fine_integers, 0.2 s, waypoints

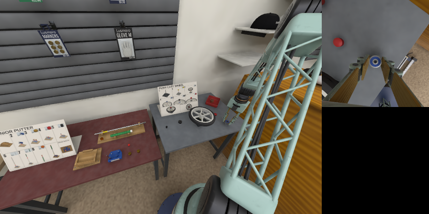R 508 -605 49, 0 0 -100, -92 -39 0, 39. Camera 61 184 798, 72 -23 -66, -30 -95 0
50819,-60526,4916,26201,-17307,26,3870

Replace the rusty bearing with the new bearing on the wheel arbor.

50837,-60408,10166,26207,-17313,10,0
